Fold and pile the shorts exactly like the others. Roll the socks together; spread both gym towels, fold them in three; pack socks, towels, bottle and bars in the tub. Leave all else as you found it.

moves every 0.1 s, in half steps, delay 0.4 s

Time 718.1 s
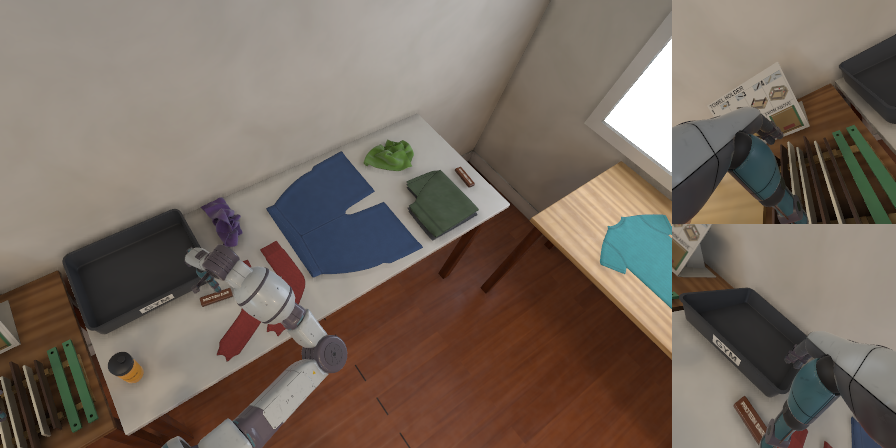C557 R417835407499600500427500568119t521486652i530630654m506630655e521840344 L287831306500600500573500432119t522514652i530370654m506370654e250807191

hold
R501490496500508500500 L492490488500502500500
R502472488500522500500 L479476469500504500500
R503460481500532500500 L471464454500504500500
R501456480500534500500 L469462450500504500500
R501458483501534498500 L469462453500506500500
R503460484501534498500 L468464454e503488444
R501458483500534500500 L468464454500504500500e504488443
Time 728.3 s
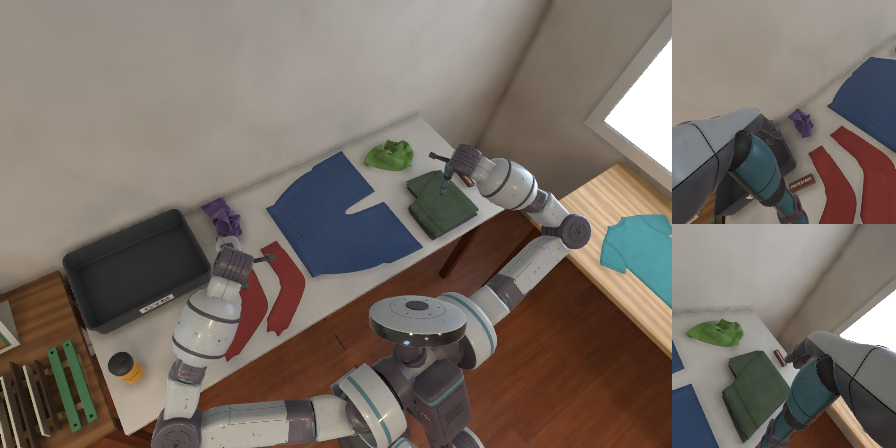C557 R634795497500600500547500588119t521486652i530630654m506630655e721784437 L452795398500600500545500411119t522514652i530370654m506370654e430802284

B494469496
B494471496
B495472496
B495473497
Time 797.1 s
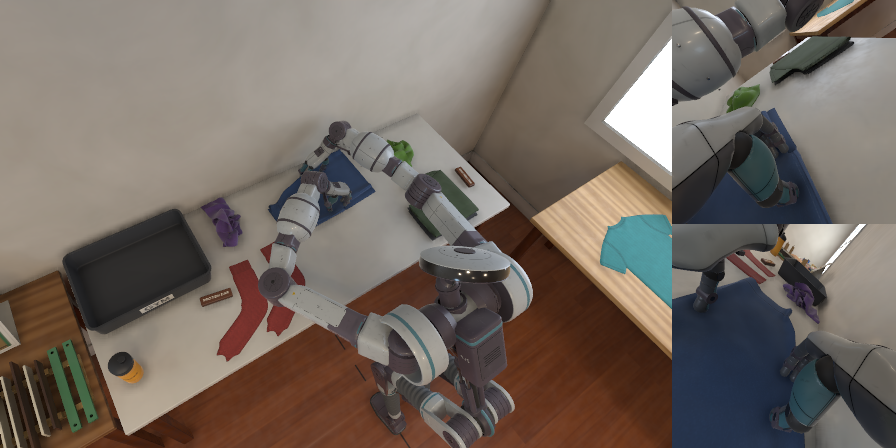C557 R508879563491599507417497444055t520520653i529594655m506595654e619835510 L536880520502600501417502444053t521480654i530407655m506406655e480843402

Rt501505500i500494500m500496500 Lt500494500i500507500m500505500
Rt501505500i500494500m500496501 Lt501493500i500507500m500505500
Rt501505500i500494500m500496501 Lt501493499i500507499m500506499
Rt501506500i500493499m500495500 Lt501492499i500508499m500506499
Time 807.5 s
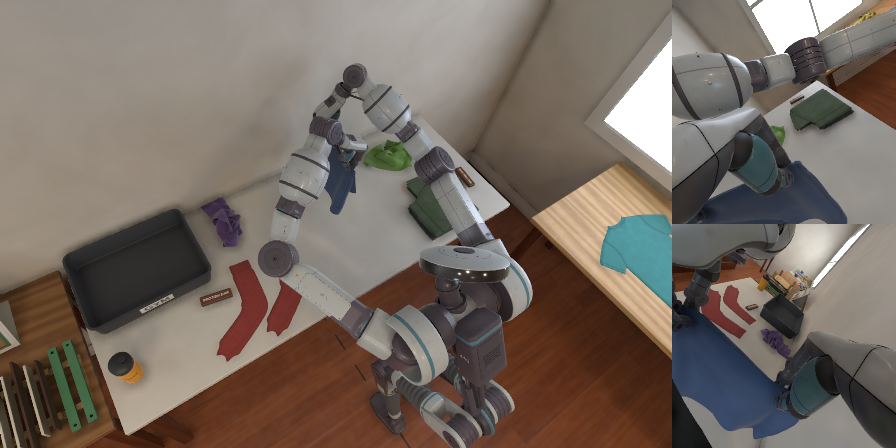C557 R515801553491599507418497444001t521540654i533561654m506562655e619795509 L543800510502600501417503444002t520460654i526438654m506437655e482803409

hold
hold
hold
hold
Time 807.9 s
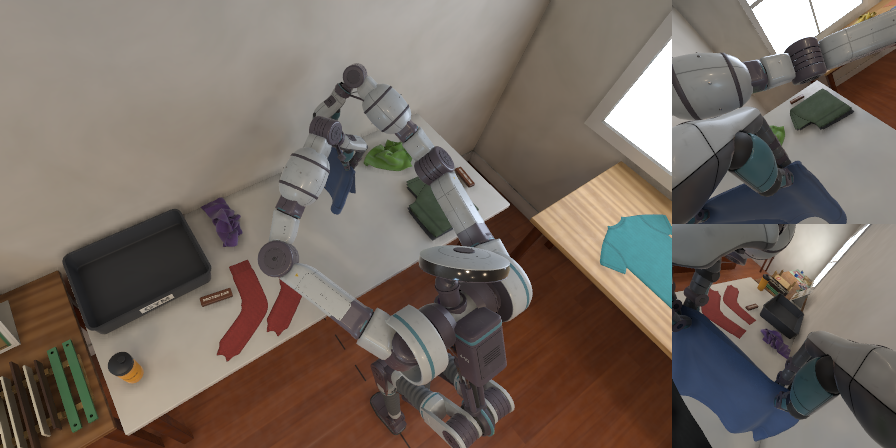C557 R515801553491599507418497444001t521540654i533561654m506562655e619795509 L543800510502600501417503444002t520460654i526438654m506437655e482803409

hold
hold
hold
hold
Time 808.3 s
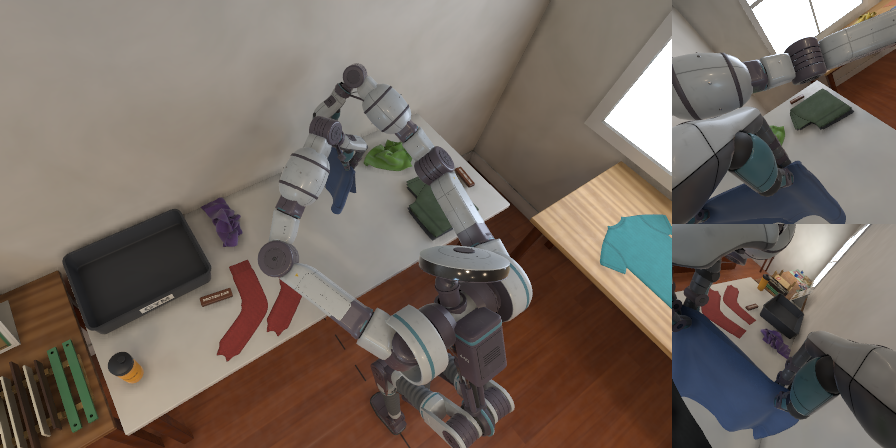C557 R515801553491599507418497444001t521540654i533561654m506562655e619795509 L543801510502600501417503444002t520460654i526438654m506437655e482803409

hold
hold
hold
hold
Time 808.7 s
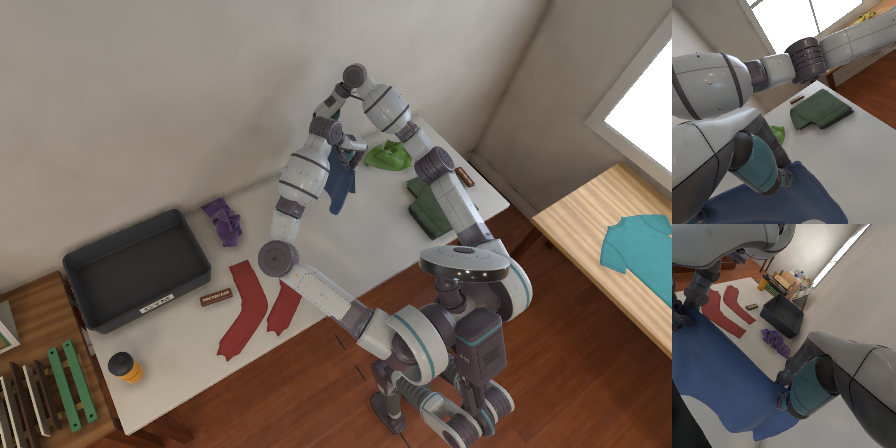C557 R515801553491599507418497444001t521540654i533561654m506562655e619795509 L543801510502600501417503444002t520460654i526438654m506437655e482803408

hold
hold
hold
hold
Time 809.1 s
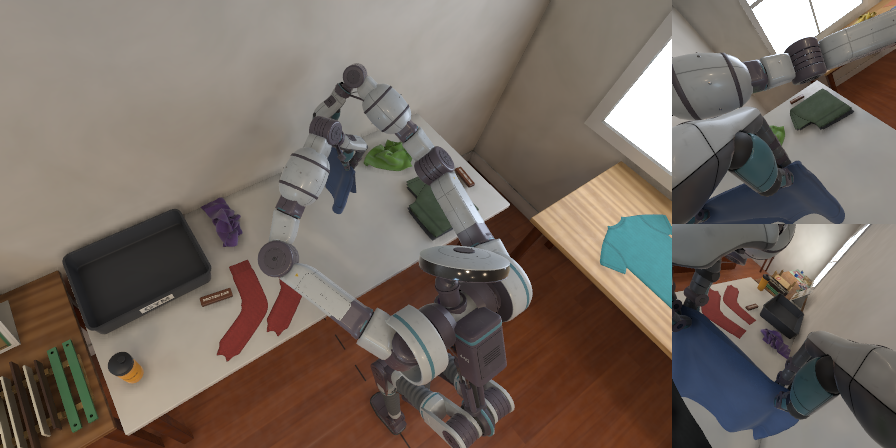C557 R515801553491599507418497444001t521540654i533561654m506562655e619795509 L543801510502600501417503444002t520460654i526438654m506437655e482803409

hold
hold
hold
hold
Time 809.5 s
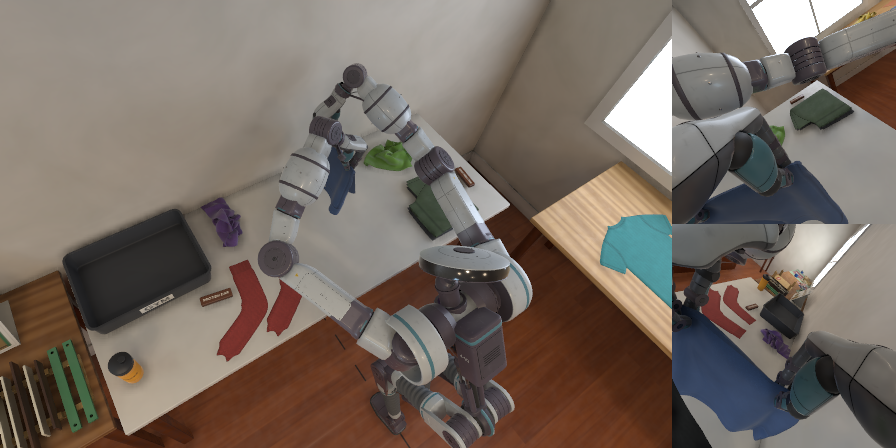C557 R515801553491599507418497444001t521540654i533561654m506562655e619795509 L543801510502600501417503444002t520460654i526438654m506437655e482803409

hold
hold
hold
hold
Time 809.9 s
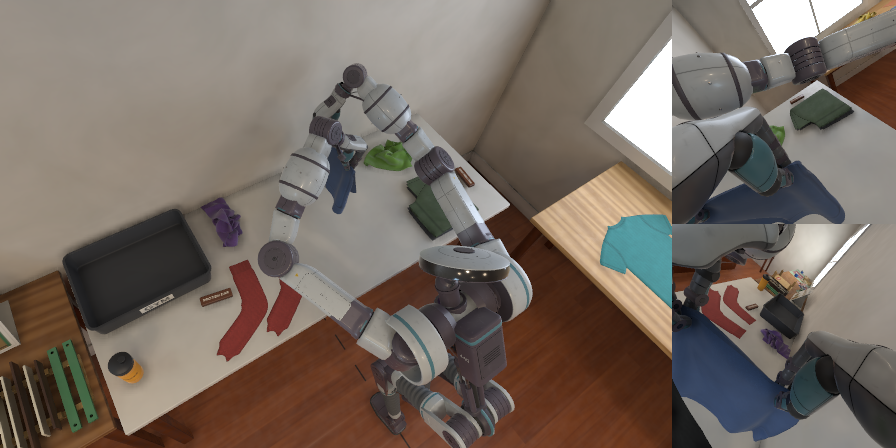C557 R515801553491599507418497444001t521540654i533561654m506562655e619795509 L543801510502600501417503444002t520460654i526438654m506437655e482803409

hold
hold
hold
hold
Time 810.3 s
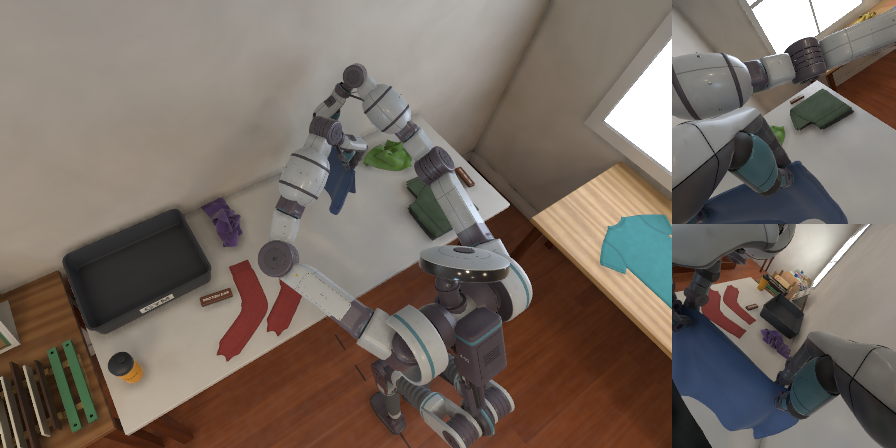C557 R515801553491599507418497444001t521540654i533561654m506562655e619795509 L543801510502600501417503444002t520460654i526438654m506437655e482803409

hold
hold
hold
hold
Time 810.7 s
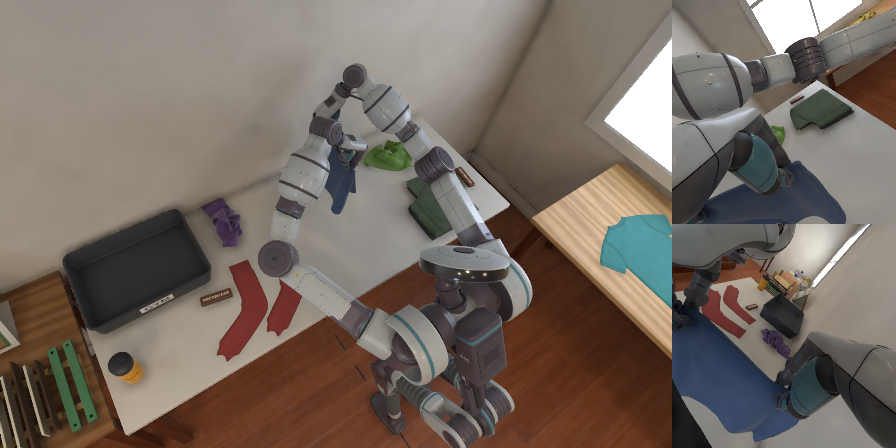C557 R515801553491599507418497444001t521540654i533561654m506562655e619795509 L543801510502600501417503444002t520460654i526438654m506437655e482803409

hold
hold
hold
hold
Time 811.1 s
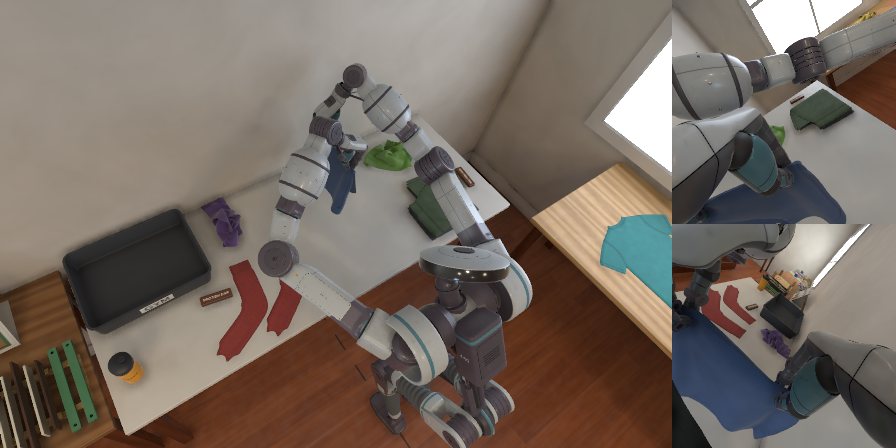C557 R515801553491599507418497444001t521540654i533561654m506562655e619795509 L543801510502600501417503444002t520460654i526438654m506437655e482803409

hold
hold
hold
B498498500
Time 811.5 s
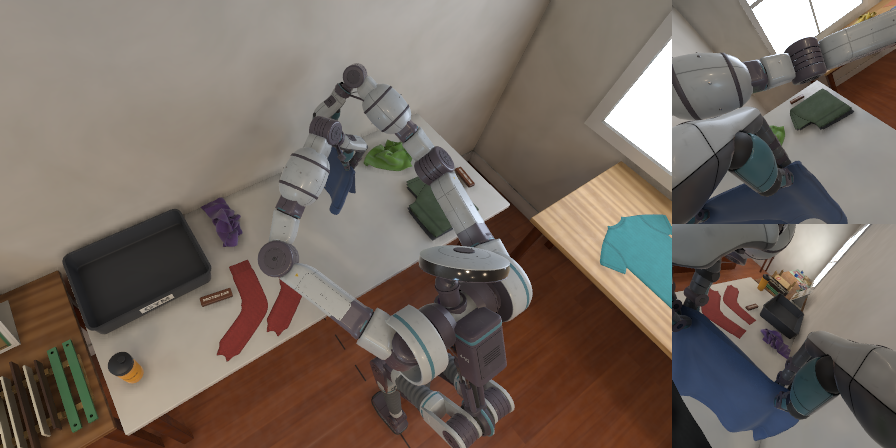C557 R515801553491599507418497444001t521540654i533561654m506562655e619795509 L543801510502600501417503444002t520460654i526438654m506437655e482803409

B494494500
B489489500
B484485500
B480481500
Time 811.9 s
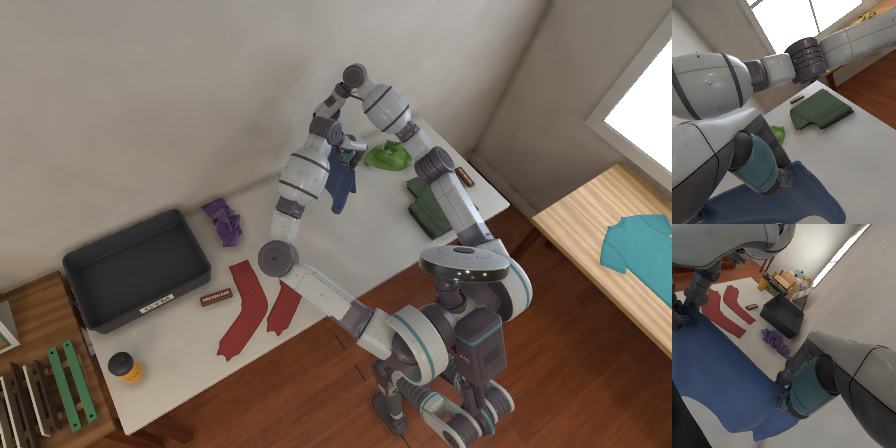C557 R515801553491599507418497444001t521540654i533561654m506562655e619795509 L543801510502600501417503444002t520460654i526438654m506437655e482803409

B476477500
B473473500
B469469500
B467467500
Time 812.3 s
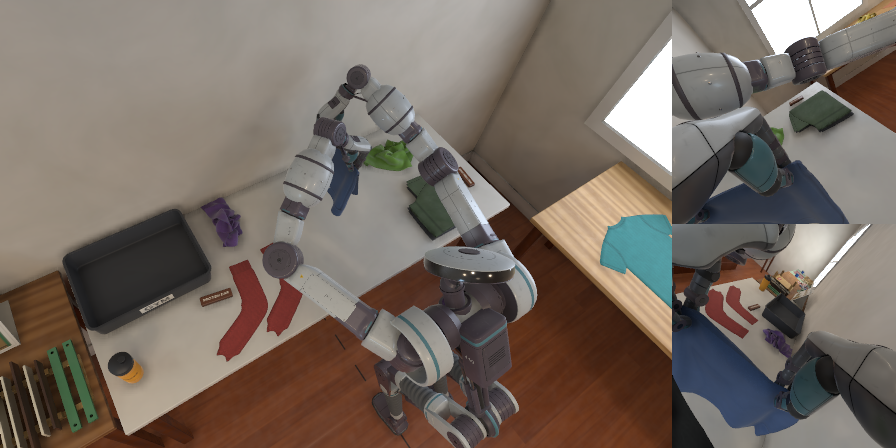C557 R520801552492599507418497444001t521540654i533561654m506562655e625795508 L548801509503600501417503444002t520460654i526438654m506437655e487803407

B464465501
B463463501
B462462500
B461462500
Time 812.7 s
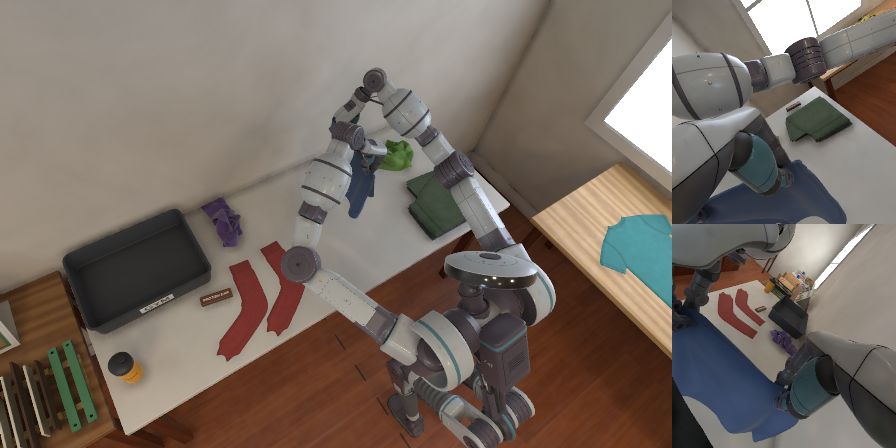C557 R535801549492599507418497444001t521540654i533561654m506562655e641795505 L563801506503600501417503444002t520460654i526438654m506437655e503803404

B461462500
B461462500
B463464500
B465466501
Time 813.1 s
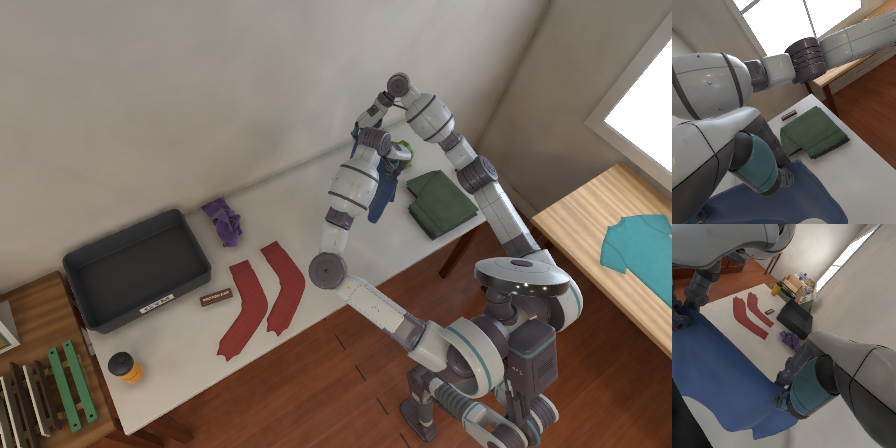C557 R557801544491599507418497443001t521540654i533561654m506562655e662795500 L585800501502600501417503444002t520460654i526438654m506437655e525803400

B467467501
B469470500
B473473500
B477477500
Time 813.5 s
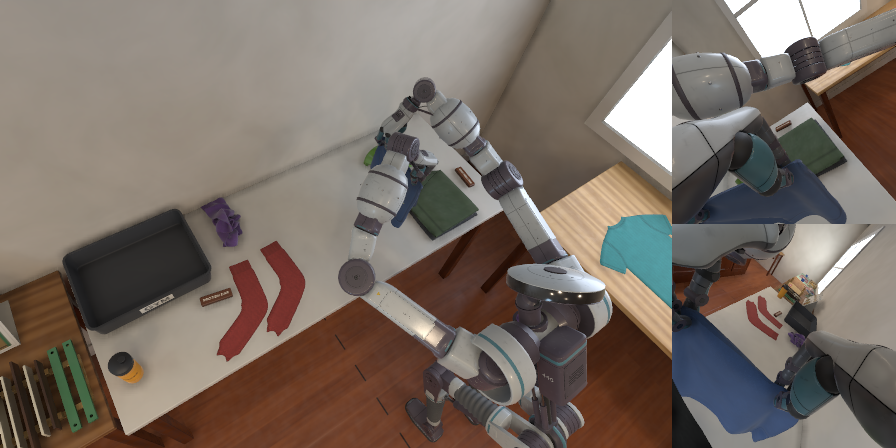C557 R580800539491599507418497443001t521540654i533561654m506562655e685795496 L608800496502600501417503444002t520460654i526438654m506437655e547803395

B481481500
B485486500
B489490500
B494494500
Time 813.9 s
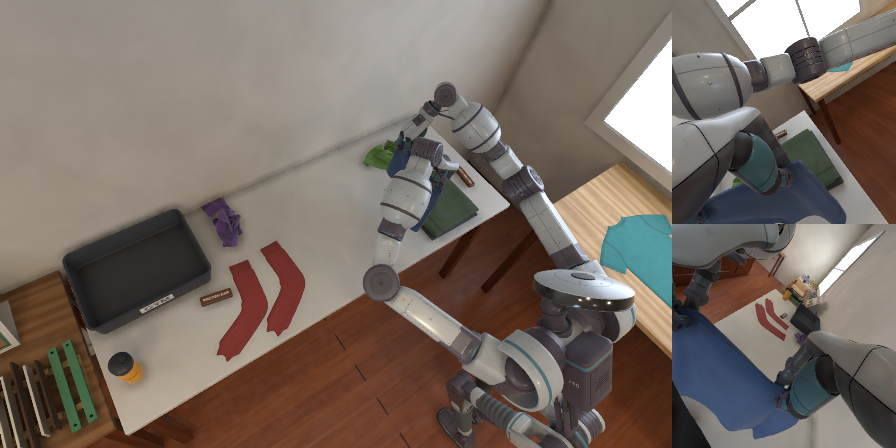C557 R598800535491599507418497443001t521540654i533561654m506562655e703795492 L626800493502600501417503444002t520460654i526438654m506437655e565803391

hold
hold
R496502502
hold
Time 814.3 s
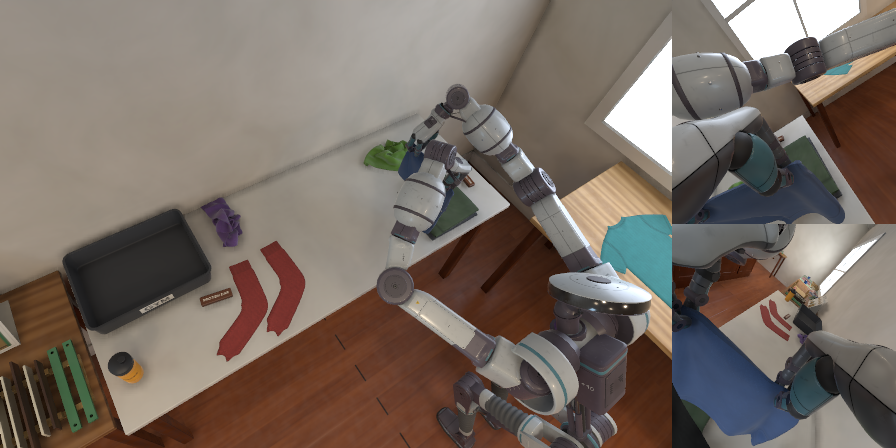C557 R607800533491599507418497443001t521540654i533561654m506562655e712795490 L636800491502600501417503444002t520460654i526438654m506437655e575803389

hold
hold
hold
hold
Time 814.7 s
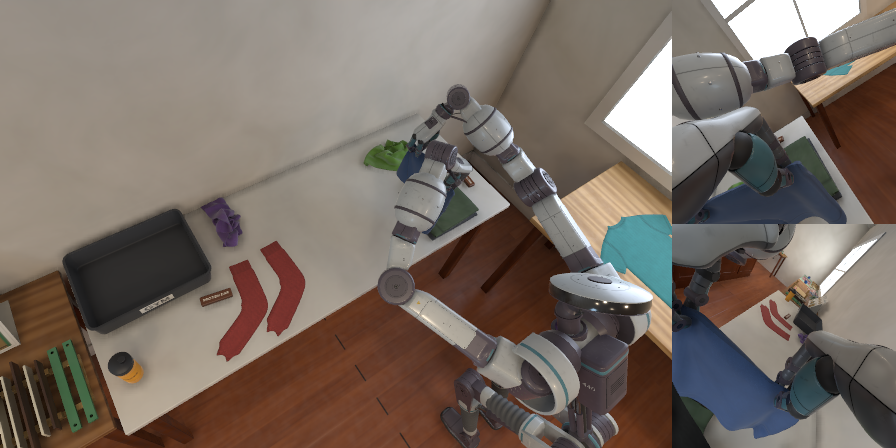C557 R608801534491599507418497443001t521540654i533561654m506562655e713795490 L636801491502600501417503444002t520460654i526438654m506437655e575803389

hold
hold
hold
hold
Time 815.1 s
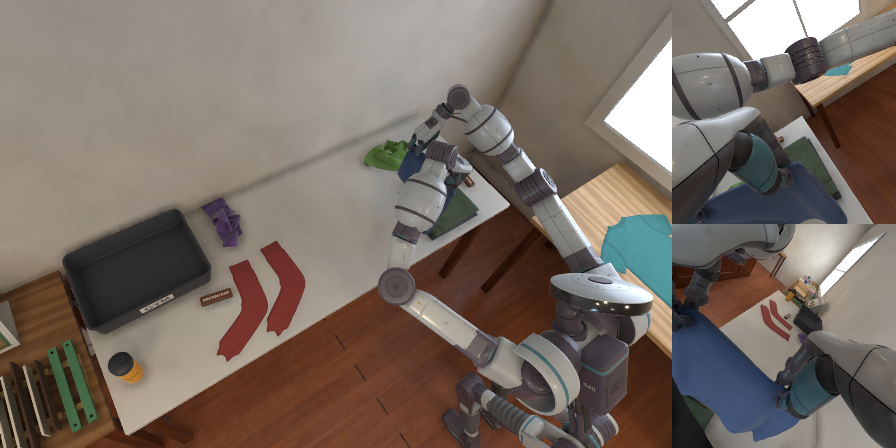C557 R608800533491599507418497443001t521540654i533561654m506562655e713795490 L636800491502600501417503444002t520460654i526438654m506437655e575803389

hold
L500500500
hold
hold
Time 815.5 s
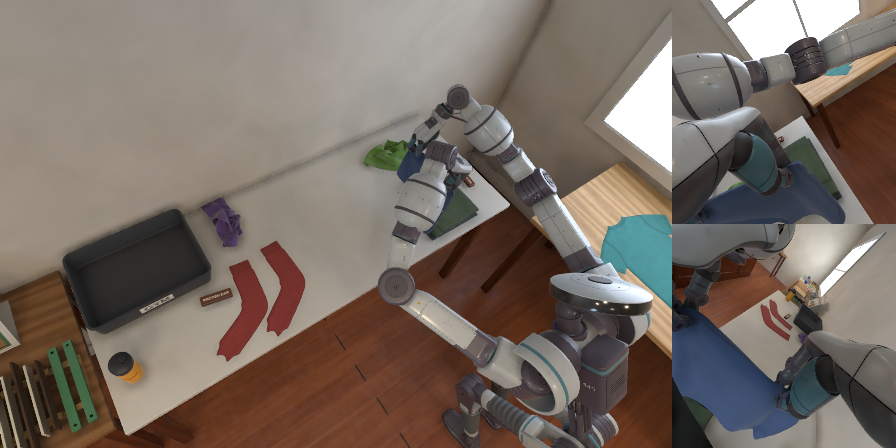C557 R608801533491599507418497443001t521540654i533561654m506562655e713795490 L636801491502600501417503444002t520460654i526438654m506437655e575803389

hold
hold
hold
hold
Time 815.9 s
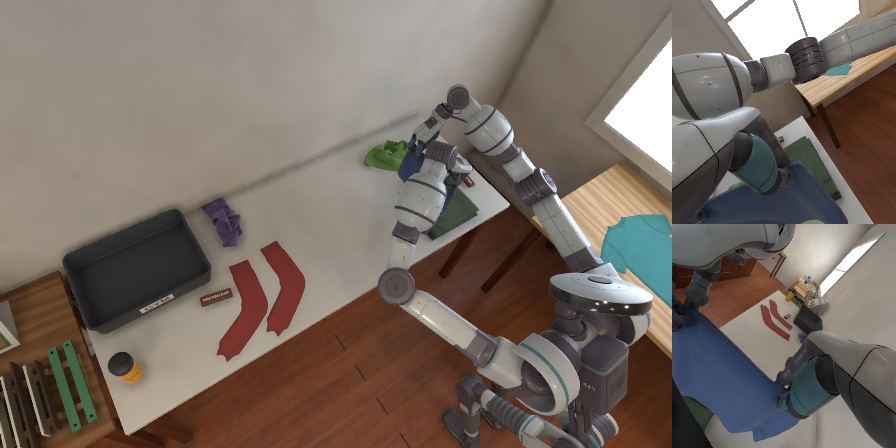C557 R608801533491599507418497443001t521540654i533561654m506562655e713795490 L636801491502600501417503444002t520460654i526438654m506437655e575803389

hold
hold
hold
hold
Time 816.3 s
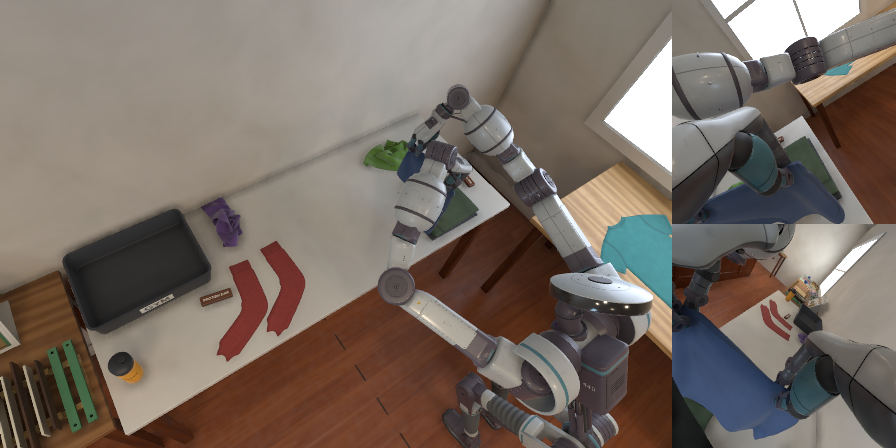C557 R608801533491599507418497443001t521540654i533561654m506562655e713795490 L636801491502600501417503444002t520460654i526438654m506437655e575803389

hold
hold
hold
hold
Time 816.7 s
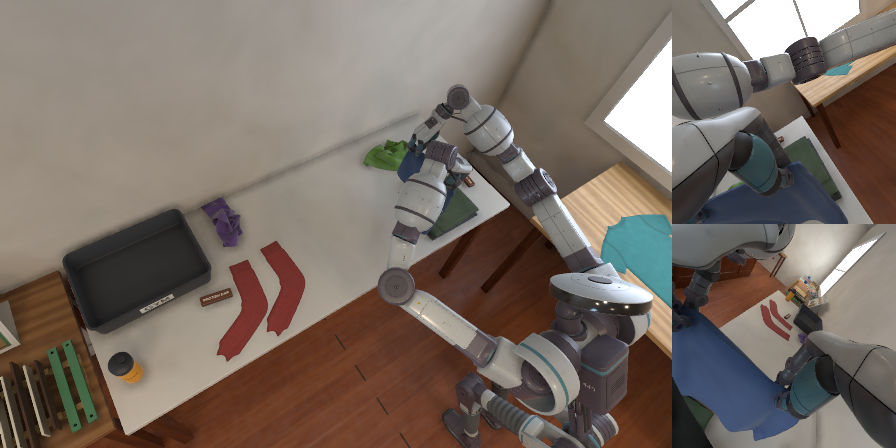C557 R608801533491599507418497443001t521540654i533561654m506562655e713795490 L636801491502600501417503444002t520460654i526438654m506437655e575803389

hold
hold
hold
hold
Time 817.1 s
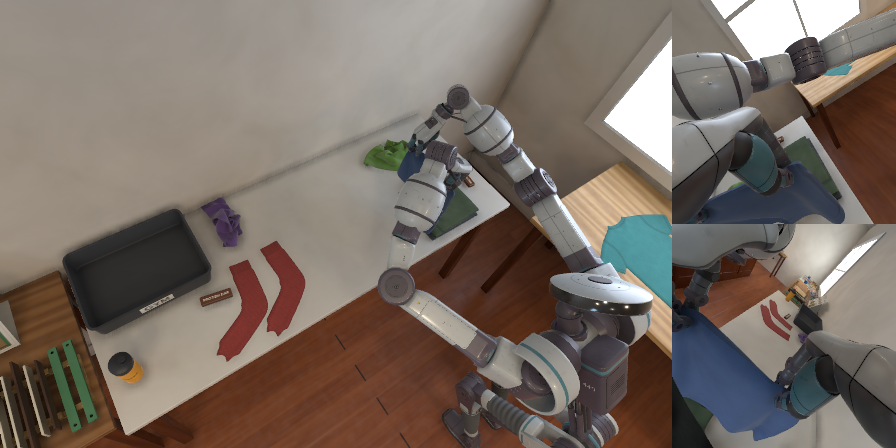C557 R608801533491599507418497443001t521540654i533561654m506562655e713795490 L636801491502600501417503444002t520460654i526438654m506437655e575803389

hold
hold
hold
hold
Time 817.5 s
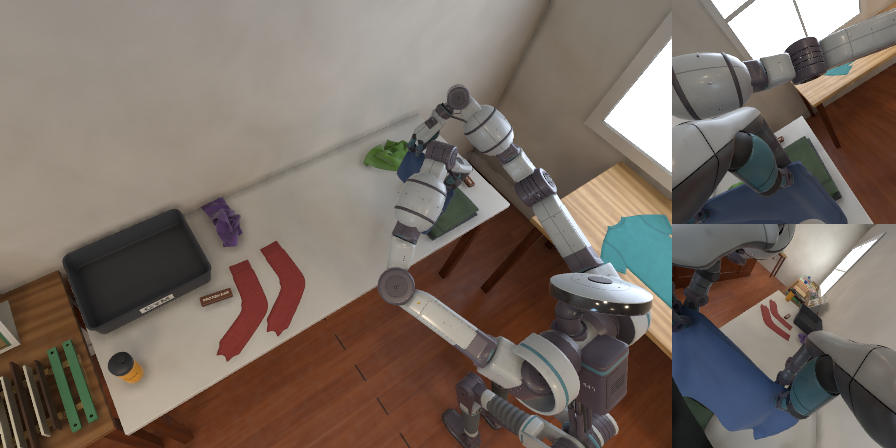C557 R608801533491599507418497443001t521540654i533561654m506562655e713795490 L636801491502600501417503444002t520460654i526438654m506437655e575803389

hold
hold
hold
hold
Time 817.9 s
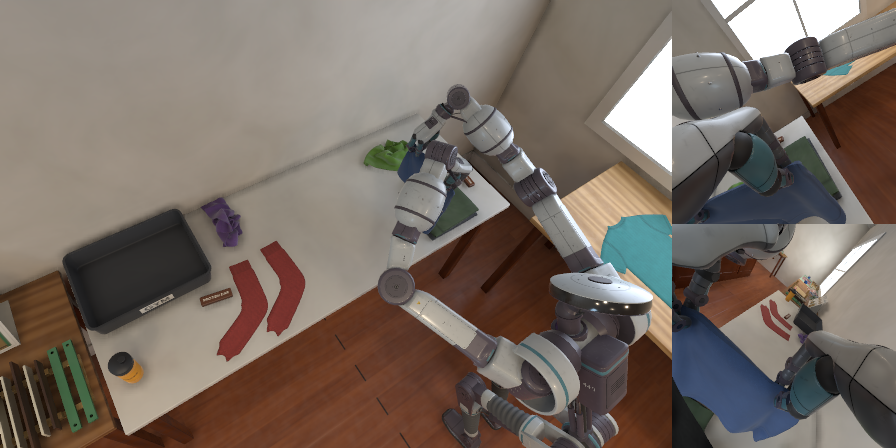C557 R608801533491599507418497443001t521540654i533561654m506562655e713795490 L636801491502600501417503444002t520460654i526438654m506437655e575803389

hold
hold
hold
hold
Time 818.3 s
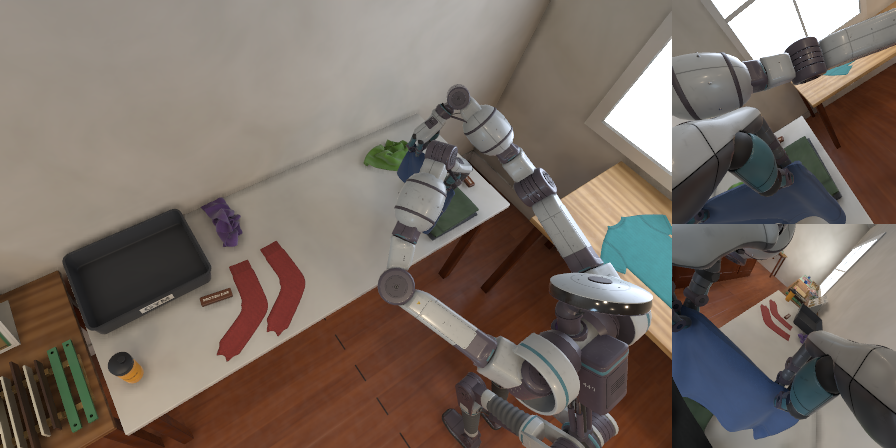C557 R608801533491599507418497443001t521540654i533561654m506562655e713795490 L636801491502600501417503444002t520460654i526438654m506437655e575803389

hold
hold
R500504500 L500502497
R497522495 L498522496
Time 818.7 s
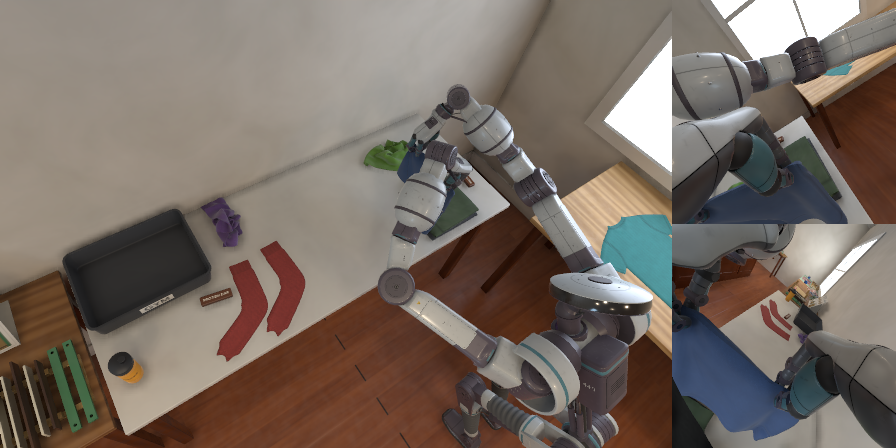C557 R608801533491599507418497443001t521540654i533561654m506562655e713795490 L636801491502600501417503444002t520460654i526438654m506437655e575803389

R494544492 L495544493
R491556492 L491556492
R492556494 L491556492
R494552492 L492554491e486528480
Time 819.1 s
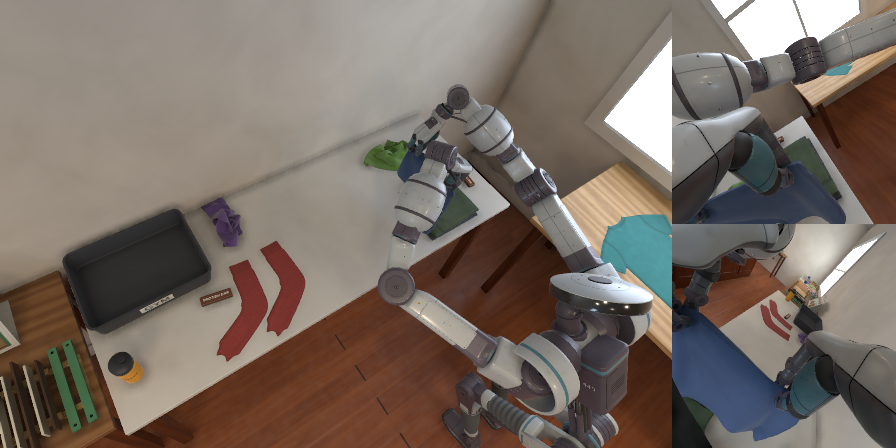C557 R608801533491599507418497443001t521540654i533561654m506562655e713795490 L636801491502600501417503444002t520460654i526438654m506437655e575803389

R497550492499502502500 L497550492e487524481
R512540502497502503500 L513540503497500503500
R530532518496500505500 L528532516496500505500
R540526527496498507500e544526516 L539524525496500507500
